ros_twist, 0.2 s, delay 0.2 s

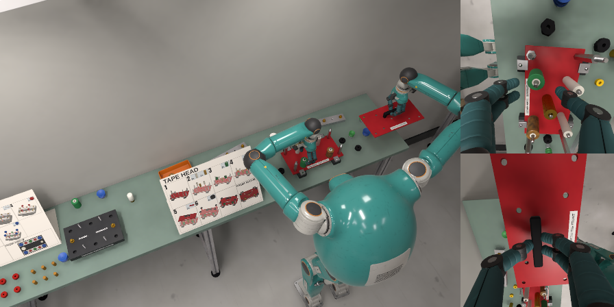R 416 -432 1063, 0 0 -100, -100 0 0, 9, tips 0 -14 145, 12 12 146, -12 12 146. L 404 29 969, 2 1 -100, 100 1 2, 57, tips 0 38 146, 12 -36 147, -12 -36 146. Base. Camera -486 714 2639, 52 -18 -83, -38 -92 -4

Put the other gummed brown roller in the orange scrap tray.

right_twist: {linear: {x: 0.000, y: 0.000, z: 0.000}, angular: {x: 0.00, y: 0.00, z: 0.00}}
right_gripper: {position: 0.000}
right_thumb: {thumb_x: 0.000, thumb_y: 0.000, thumb_z: 0.000}
right_index: {index_x: 0.000, index_y: 0.000, index_z: 0.000}
right_middle: {middle_x: 0.000, middle_y: 0.000, middle_z: 0.000}
left_twist: {linear: {x: 0.002, y: -0.235, z: 0.007}, angular: {x: 0.00, y: 0.00, z: 0.00}}
left_gripper: {position: 0.058}
left_thumb: {thumb_x: 0.000, thumb_y: 0.000, thumb_z: 0.000}
left_index: {index_x: 0.000, index_y: 0.000, index_z: 0.000}
left_middle: {middle_x: 0.000, middle_y: 0.000, middle_z: 0.000}
cmd_vel: {linear: {x: 0.000, y: 0.000}, angular: {z: 0.00}}
